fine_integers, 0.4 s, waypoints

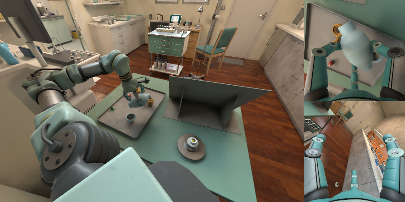R 295 -500 235, 90 43 -7, 42 -83 37, 142, tips 0 -82 147, 71 41 147, -71 41 147. L 335 494 117, 27 -11 -96, -28 -96 3, 70, tips 0 50 146, 33 -20 146, -36 -21 146. Base. Head 50 42. Camera 76 64 548, 48 57 -67, 77 -64 0
29477,-49969,23495,-20789,-9092,-21107,14210,0,-8182,14668,7069,4080,14674,-7071,4081,14674,33504,49390,11708,30121,-4231,4339,7048,0,4960,14644,3342,-1951,14604,-3596,-2058,14595,0,0,0,8716,7337

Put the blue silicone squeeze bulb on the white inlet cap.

29452,-49985,23495,-20778,-9091,-21121,14210,0,-8180,14669,7068,4079,14675,-7068,4079,14675,34380,44512,13364,26560,7047,3015,5503,0,2869,14259,2952,-641,14305,-2671,-408,14195,-24,51,5,8701,7335
